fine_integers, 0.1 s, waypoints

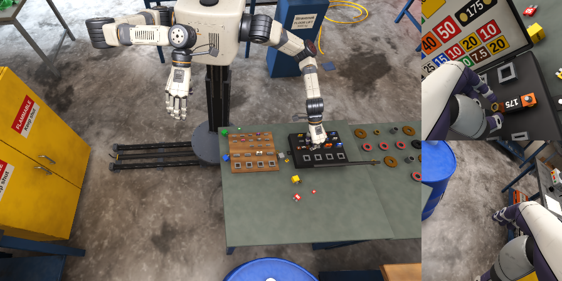R 521 19 1380, 0 0 -100, 100 0 0, 96, tips 15 -12 123, 21 106 124, 4 106 125, -13 107 122, -28 104 102. L 342 574 955, 0 0 -100, -87 -49 0, 8, tips 14 -31 123, 15 -63 126, 6 -44 66, -9 -40 58, -22 -40 53. Base. Camera 1008 240 2019, -48 -14 -86, -22 98 -4
52057,1872,137968,-22221,-22201,-4,9600,1496,-1203,12307,2111,10564,12424,396,10632,12533,-1254,10667,12163,-2812,10436,10223,34233,57441,95512,-27110,15806,-22,750,1372,-3089,12344,1520,-6289,12551,633,-4390,6566,-943,-4031,5815,-2155,-3978,5309,0,0,0

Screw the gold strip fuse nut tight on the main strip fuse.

52119,1793,137878,-22226,-22198,1,9600,1492,-1200,12307,2112,10562,12425,393,10631,12533,-1256,10666,12164,-2813,10435,10224,34262,57513,95454,-27113,15804,-18,826,1376,-3021,12353,1527,-6413,12548,631,-4223,6898,-1045,-4139,6271,-2074,-3912,5546,15,-44,-2
